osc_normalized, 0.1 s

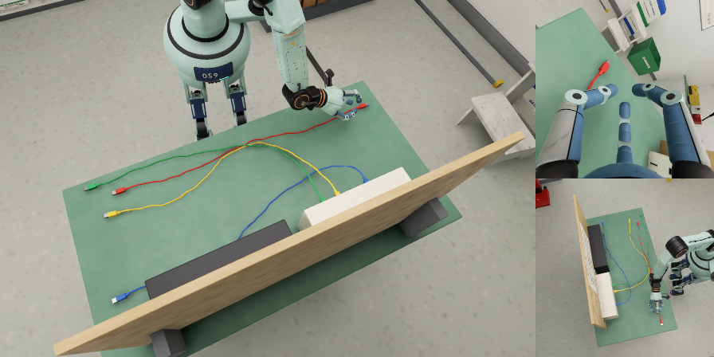R 346 447 83, -3 88 -47, 85 27 45, 25, tips 0 -20 146, 18 10 146, -18 10 147. Base. Camera 972 -43 1018, -40 13 -91, 22 97 4

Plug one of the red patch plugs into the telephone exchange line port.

[-0.035, 0.033, -0.049, -0.001, -0.001, 0.056, 0.65, 0.000, 0.000, 0.000, 0.000, 0.000, 0.000, 0.000, 0.000, 0.000, 0.000, 0.000, 0.000]
